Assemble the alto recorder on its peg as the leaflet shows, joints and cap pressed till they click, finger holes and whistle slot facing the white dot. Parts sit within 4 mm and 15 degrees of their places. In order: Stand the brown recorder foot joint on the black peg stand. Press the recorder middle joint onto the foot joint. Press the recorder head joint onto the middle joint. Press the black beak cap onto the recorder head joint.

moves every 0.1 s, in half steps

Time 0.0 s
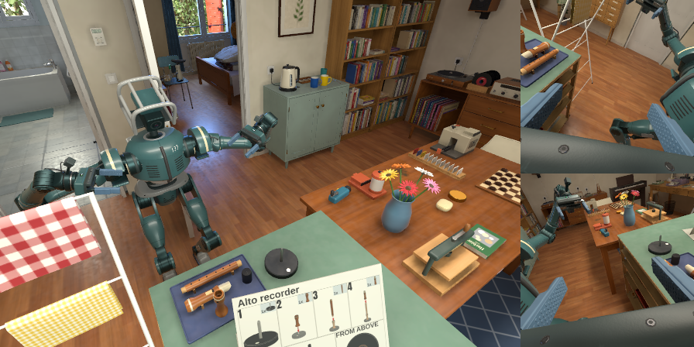C535 R375643445592525531533496406110e271675455 L472652512431537438430489571111e495687595

hold
R500496500 L500496500
R500486500e500488500 L500488500e500488500
R500474500e499472502 L500474500e499474502
R500462500e498458503 L500462500e499460502
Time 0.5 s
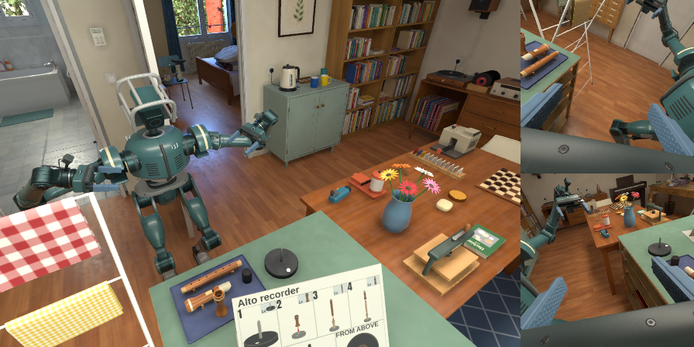C535 R375639445592525531533496406110e272672455 L472648512431537438430489571111e495684595

R500454500e500454500 L500454500e500452500
R500446500e505454496 L500444500e504448495
R500448500e506460495 L500448500e502454494
R500452500e505460496 L500452500e501456496
R500456500e500456500 L500456500e500456500
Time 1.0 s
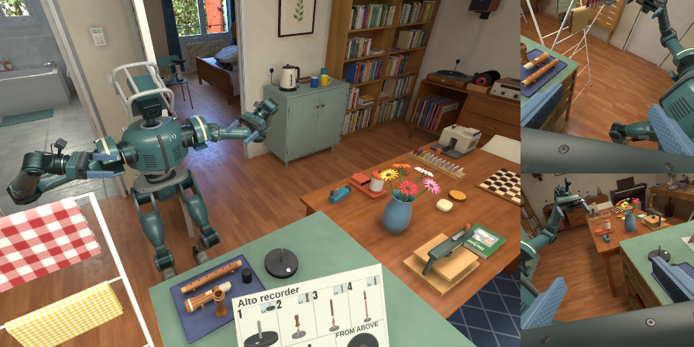C535 R375626445592525531533496406110e273661454 L472635512431537438431489571111e495672594

R500458500e499456502 L500456500e500458500
R500458500e499456502 L500458500e500458500
R500458500e500458500 L500458500e500458500
R500458500e500458500 L500460500e499458502
R500458500e500456500 L500458500e499456502
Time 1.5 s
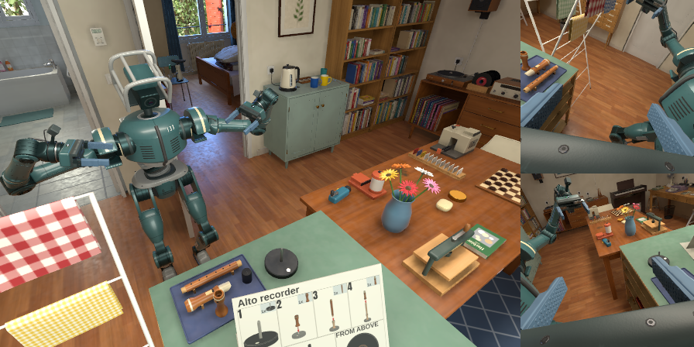C535 R375616445592525531533496406110e272649454 L472625512431537438431489571111e495661594

R500456500e499454502 L500456500e499456502
R500454500e500454500 L500454500e500454500
R500458500e499454502 L500458500e499456502
R500468500e492452507 L500466500e497460508
R500480500e492466507 L500478500e498470506
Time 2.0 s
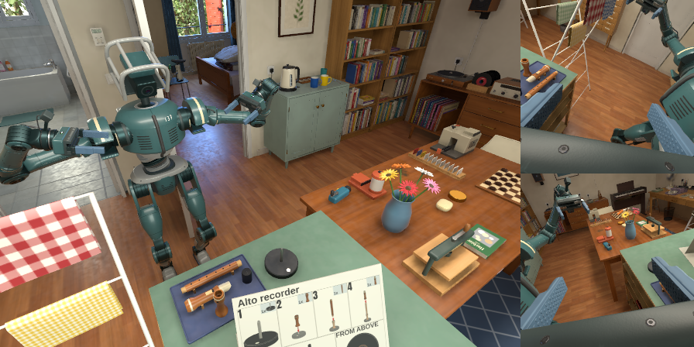C535 R375604445592525531533496406110e272637455 L472613512431537438430489571111e495649595

R500490500e499486502
hold
hold
hold
hold
hold
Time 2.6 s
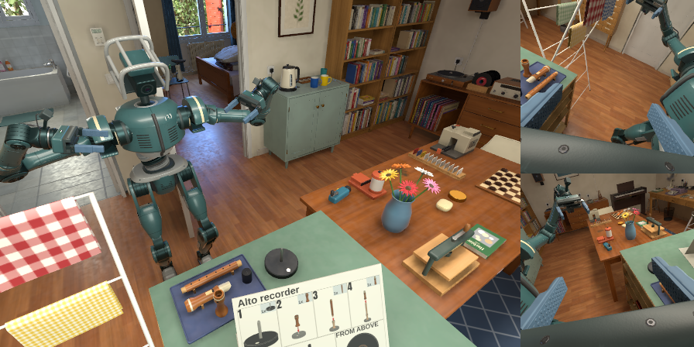C535 R375603445592525531533496406110e271635455 L472613512431537438430489571111e494647595

B501502499
B504506498
B507510496
B509514495
B511518494
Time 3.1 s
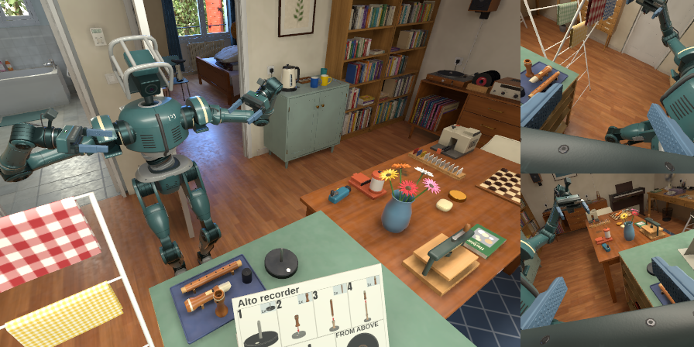C535 R379603445592525530532496405110e275635456 L477613511430537439431489572111e499647594

B513522493
B516525491
B518528490
B519530489
B520532488
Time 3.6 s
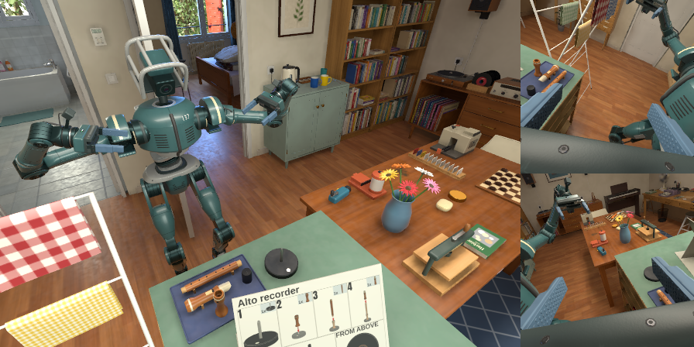C535 R393603445593525527529496404110e288635459 L493613507428537441434489574111e517647590

B522535488
B524537487
B524537487
B524538486
B525539486
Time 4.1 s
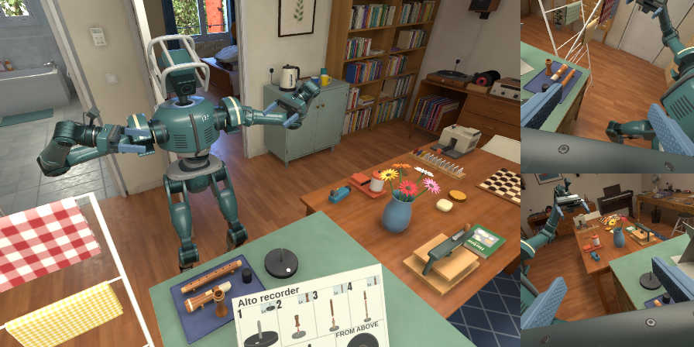C535 R411603443594525522524496403110e307635463 L514612501425537445438489578111e542647582

B525539486
B525538486
B524537487
B523536487
B522534488
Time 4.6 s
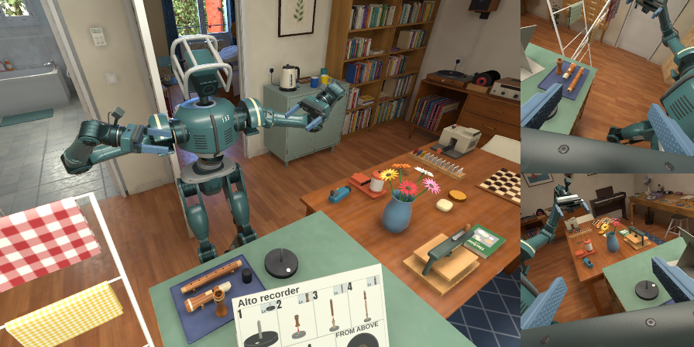C535 R427603441595525518520496402110e326635467 L533612494423537448441489580111e567647573

B520532488
B519530489
B517527490
B515524492
B513521493
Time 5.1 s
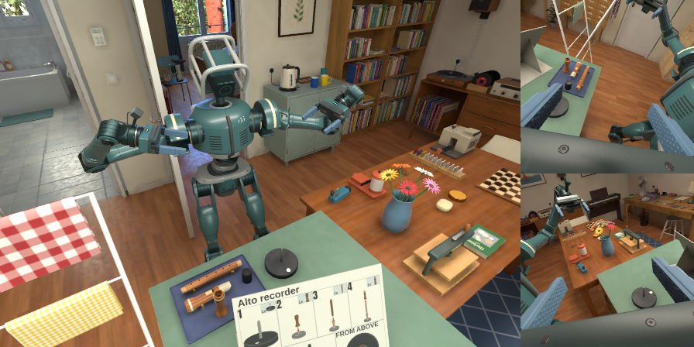C535 R443603439596525514516496401110e341635468 L550613488421537452445489583111e586647566

B511517494
B508513495
B506510497
B504506498
hold
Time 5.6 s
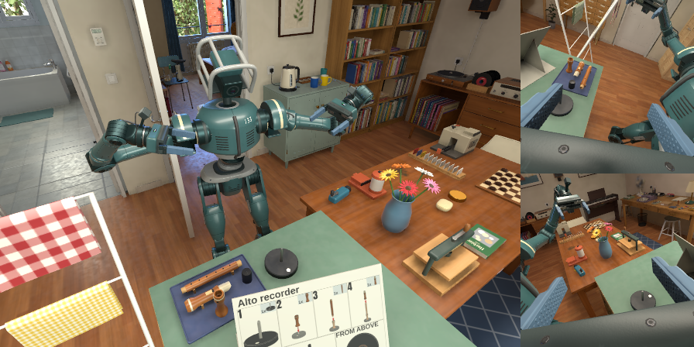C535 R448603438596525513514496401110e348635469 L556613485420537453446489583111e594647562

hold
hold
hold
hold
R501516487505502509460
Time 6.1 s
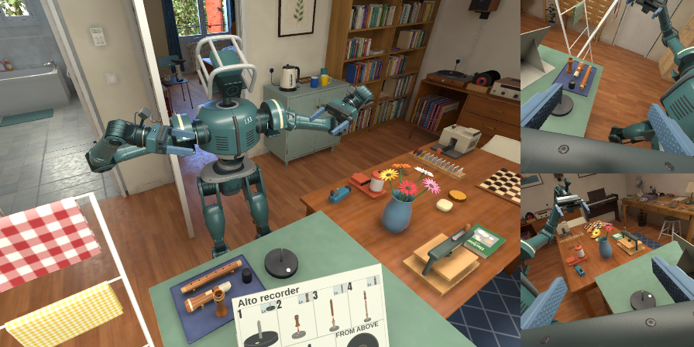C535 R447604438596526513514496401110e348635469 L556612485420537453446489583111e594647562

R503534475507506519500
R507554457510510527500
R508568446514512531500
R507580437515514534500
R508586431512514535500
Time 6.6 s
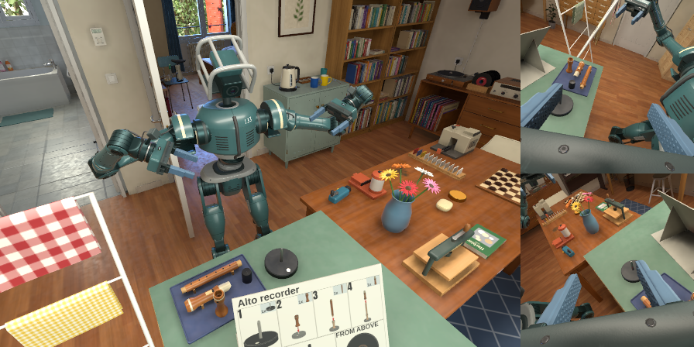C535 R449621425587549508503510401070e354637461 L556612485420537453446489583111e594647562

R507590428512516535500
R508592426511518532500
R509592425510518531500
R509592425510518531500
R509592425508518530500
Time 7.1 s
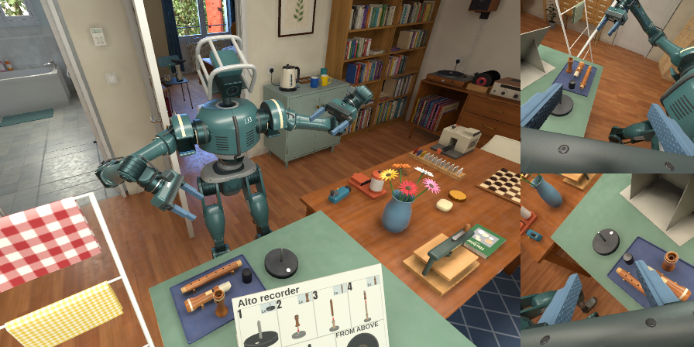C535 R451645405570572502484519403070e364640452 L556612485420537453446489583111e594647562

R509592425506518529500
R507592424506520529500
R506592426506522529500
R506590426504522529500
R507590424503522530500
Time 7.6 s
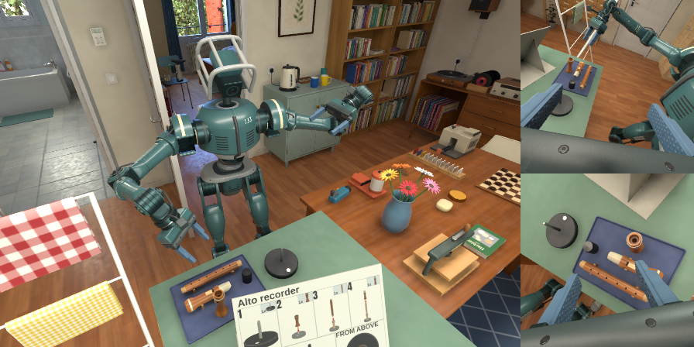C535 R453670385548588496461517409070e378643443 L556612485420537453446489583111e594647562

R506588426503524530500
R507584428502526529500
R505576434500526529500
R504568440498524528500
R502552454497520525500
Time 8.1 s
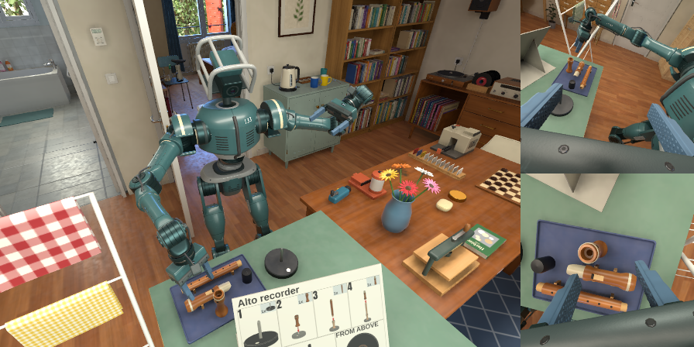C535 R454690368521597491439505421070e400643437 L556612485420537453446489583111e594647562

R500538467498516519500
R501522478497510512500
R501510489497506505500
hold
hold
hold
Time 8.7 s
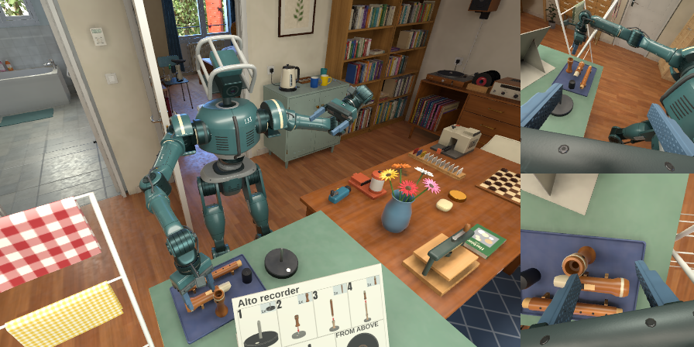C535 R454694364513598488434500425070e409643436 L556612485420537453446489583111e594647562

R503502504496494494500
R506504510493490486500
R507506519490486480500
R510508525487482476500
R511508527485480475500
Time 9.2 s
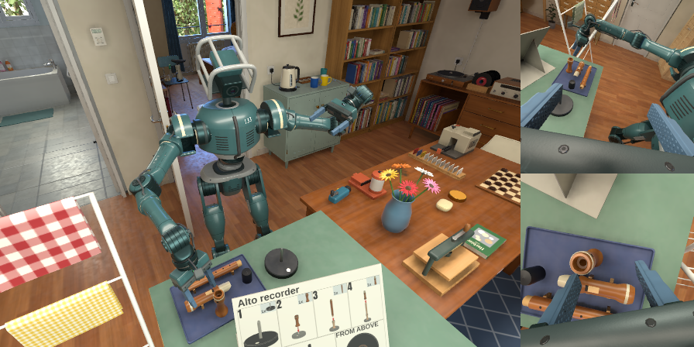C535 R455695367524596484440502420070e396647438 L556612485420537453446489583111e594647562

R512510530483482474500
R514510527483484474500
R514510522486484478500
R513510515488486483500
R511510510491490487500
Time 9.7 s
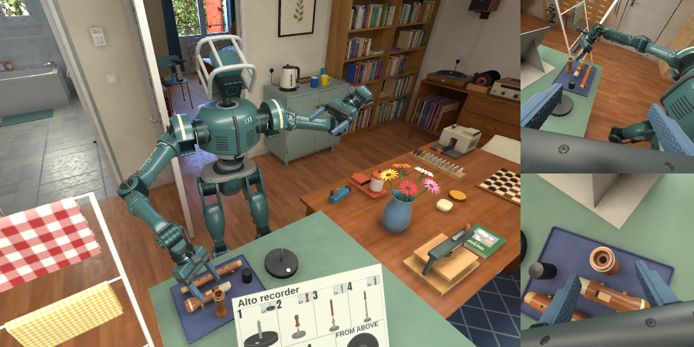C535 R459698374548584476455500410070e383654444 L556612485420537453446489583111e594647562

R506506505495496491500
R501502503498498495500
R502500501
hold
hold
hold
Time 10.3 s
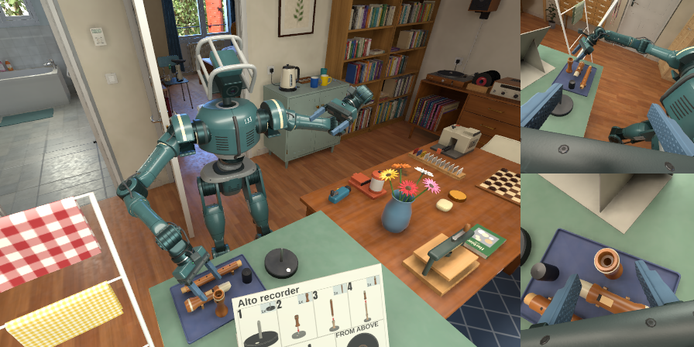C535 R460699375553581475458500409070e381656445 L556612485420537453446489583111e594647562

R509514495
R520530490
R529544485
R530548483499502502500
R524540487
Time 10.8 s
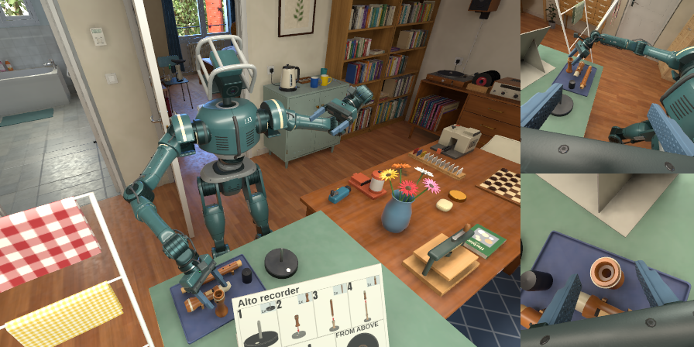C535 R464706372553581475458500409070e388659443 L556612485420537453446489583111e594647562

R517528492
R509514495498500499500
hold
hold
R500498500500500500460
R500498500500500500460
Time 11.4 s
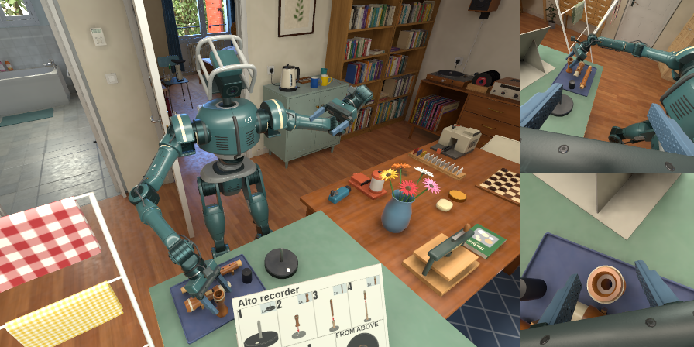C535 R468711371552581475457499410070e392660443 L556612485420537453446489583111e594647562

R500500500500500500460
hold
hold
hold
R500500500500500500460
R500500500500500500460
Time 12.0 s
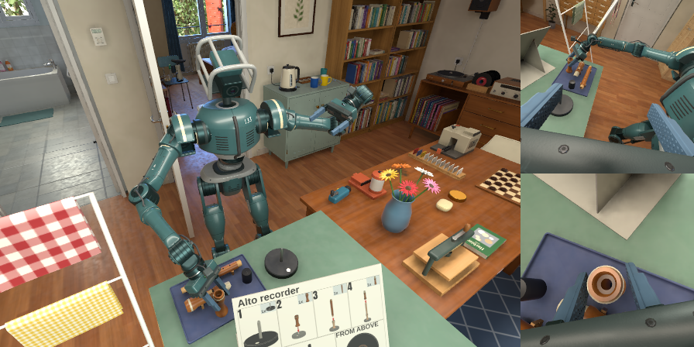C535 R468711371552581475457499410043e392660443 L556612485420537453446489583111e594647562

R500500500500500500460
R500500500500500500464
R500496500
R500478500
R500456500
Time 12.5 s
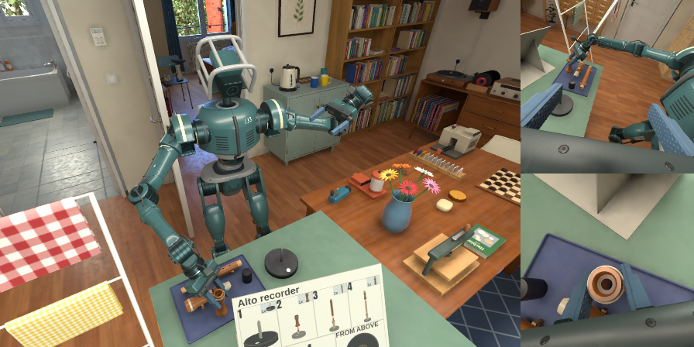C535 R468710371552581475457499410036e391660443 L556612485420537453446489583111e594647562

R500446500
R499450502
R500464500
R500480500
hold
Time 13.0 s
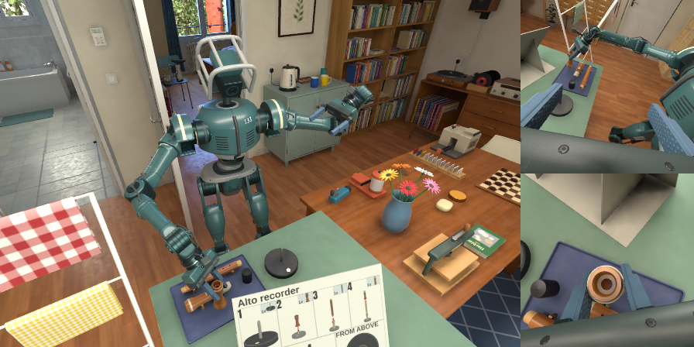C535 R468699371552581474457499410036e390656442 L556612485420537453446489583111e594647562

hold
hold
R515484511502510501500
R531466528503520504500
R550452544502528505500e504472491
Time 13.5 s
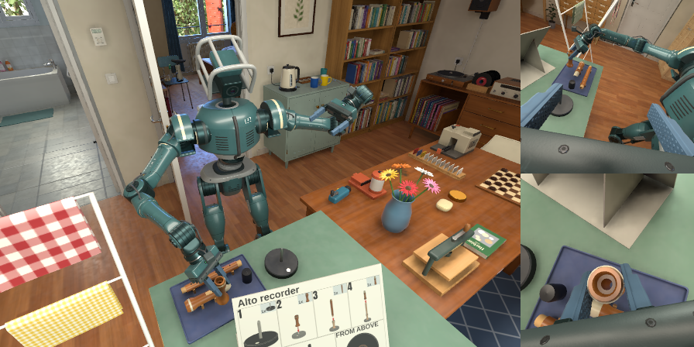C535 R471695373549582472451500413036e389654441 L556612485420537453446489583111e594647562

R564448557503532504500
R571450565503534504500
R575458566503534504500
R579466568501534503500
R579472571500534500500
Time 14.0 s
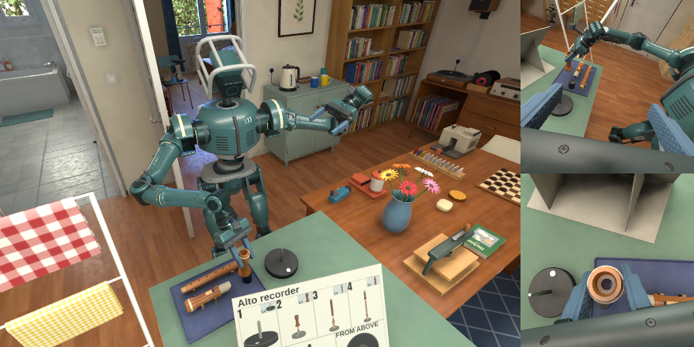C535 R487684388538584461429499429036e400648438 L556612485420537453446489583111e594647562

R581478571500534500500
R581488571500534500500
R579498571497536501500
R576508569496536498500
R565518559495534497500
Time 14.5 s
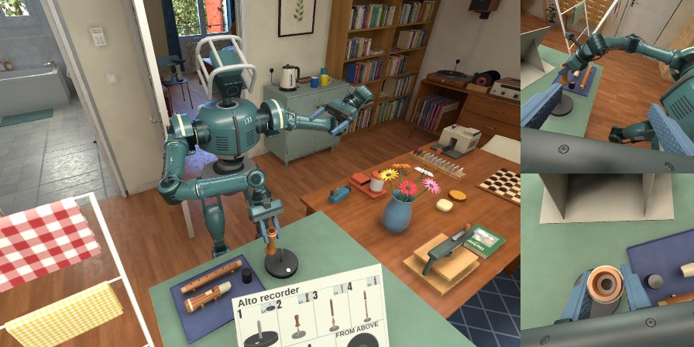C535 R511681409522583448409498458036e425648438 L556612485420537453446489583111e594647562

R551524546495530497500
R531520528496520498500
R514512513498510499500
R505506504
hold
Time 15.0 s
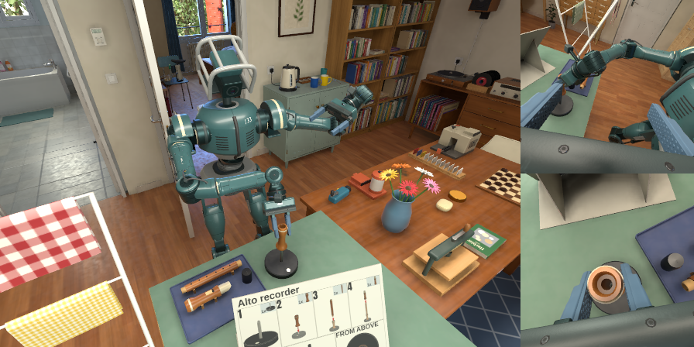C535 R519685416514581443404498473036e436650441 L556612485420537453446489583111e594647562

R500500500
hold
hold
hold
R501508503501500498500
R501522503
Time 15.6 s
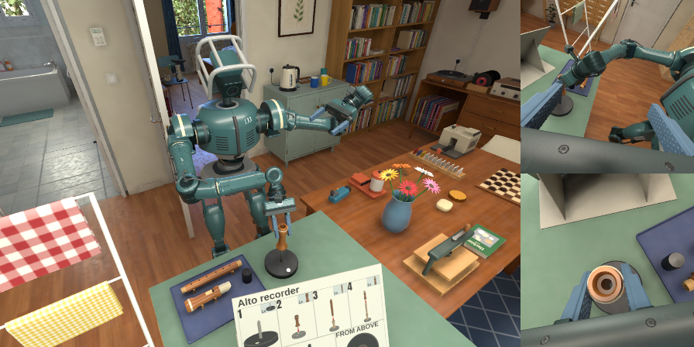C535 R519685416515581443404499473036e436650441 L556612485420537453446489583111e594647562

R499544502
R500560500
R500568500
R502568501
R502554501
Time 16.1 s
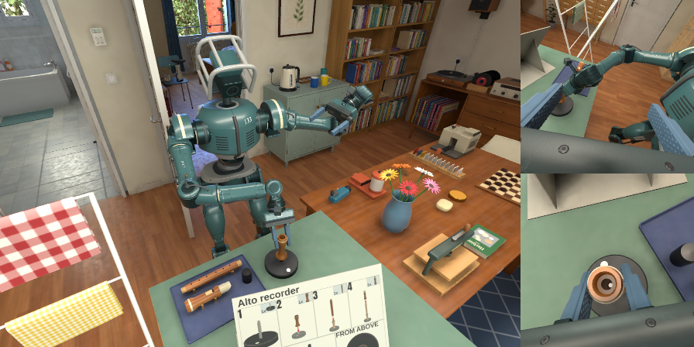C535 R519701416515581443404499473036e436657443 L556612485420537453446489583111e594647562

R500538500
R499524502
R498512499501500498524
hold
R500500500
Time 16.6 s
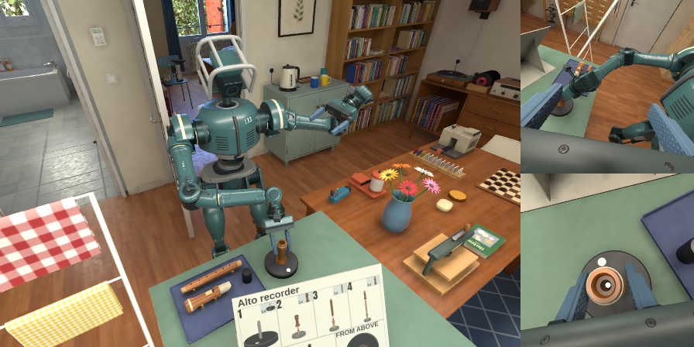C535 R519706416516581443404500473049e435660444 L556612485420537453446489583111e594647562

hold
hold
hold
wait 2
R497484512
R493466523499500502494
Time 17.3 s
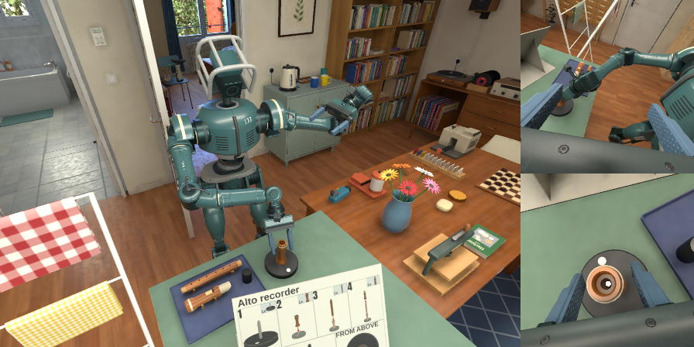C535 R519706416516581443404500473060e435660444 L556612485420537453446489583111e594647562

R490450531500498504500
R485444533501496507500
R478450523499488515500
R473458510500480524500
R470466499502476529500
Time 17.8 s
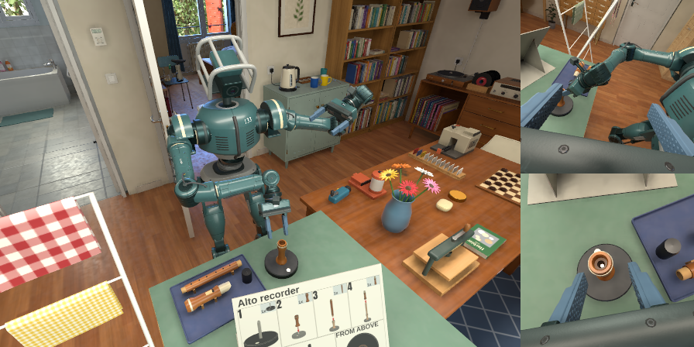C535 R514692423511582444407489465054e434653441 L556612485420537453446489583111e594647562

R469470496503476532500
R467474495503476532500
R466476493503476530500
R464480492504476529500
R464484492506474529500
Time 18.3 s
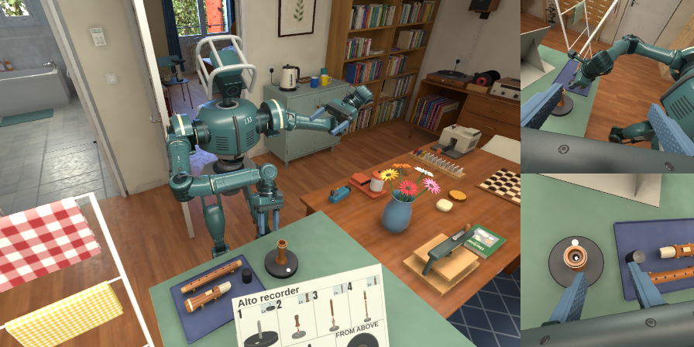C535 R506686422501585447422468447054e431645438 L556612485420537453446489583111e594647562

R463488489506474529500
R461492488506474529500e482458491
R461496488509474528500e484456492
R460498486509474528500
R460502486509474528500
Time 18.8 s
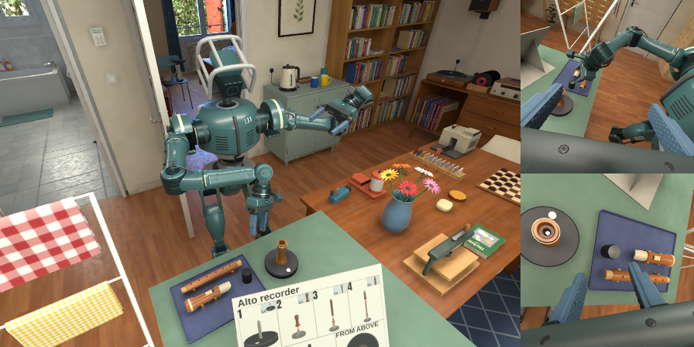C535 R495684419489587452451453426054e426636436 L556613485420537453446489583111e594647562

R460504486509474528500e485470495
R458508485511476527500e481468498
R459512483512476526500e479482497
R458518482512474526500
R458520482514474527500
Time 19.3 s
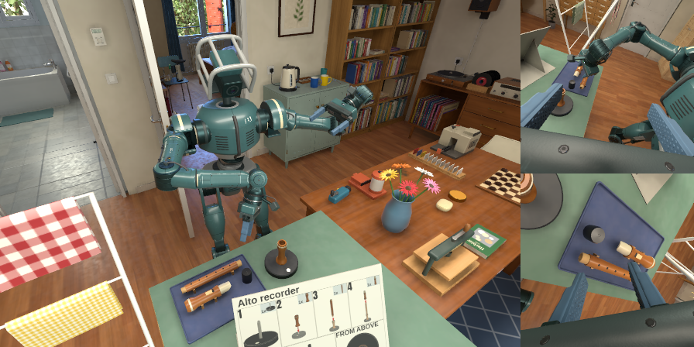C535 R485686415478587456479452415054e421631436 L556612485420537453446489583111e594647562

R458524482514474527500
R459526483515474525500
R459530483516474523500
R458534482518474524500
R458538482518476524500
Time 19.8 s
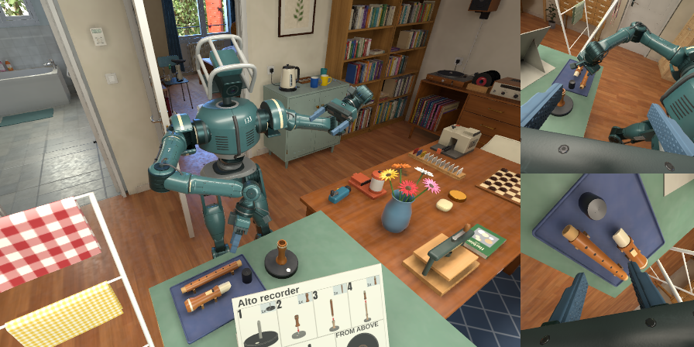C535 R473693410468587462511464407054e417633435 L556612485420537453446489583111e594647562

R459540483518476524500
R459544483518474524500
R461546484518474522500
R463548485519476520500
R467548486517478519500
